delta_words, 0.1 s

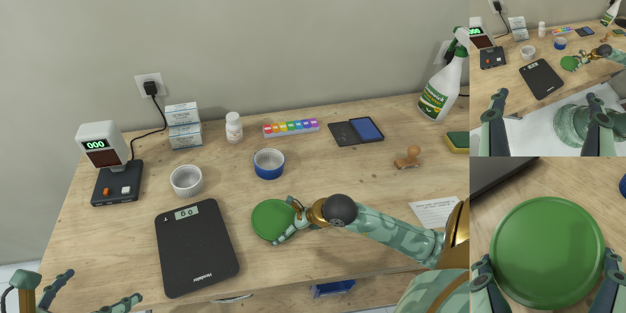R 67 619 355, -63 72 29, 42 0 91, 83, tips 0 -62 88, 0 61 89. L -187 327 111, 26 62 74, 95 -2 -32, 83, tips 0 50 96, 0 -49 97. Camera 628, -6 72 69, 100 8 0

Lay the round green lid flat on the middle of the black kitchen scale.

R left 11 up 18 near 4 ccw 2t500507504i500489506 L right 0 tipaway 0
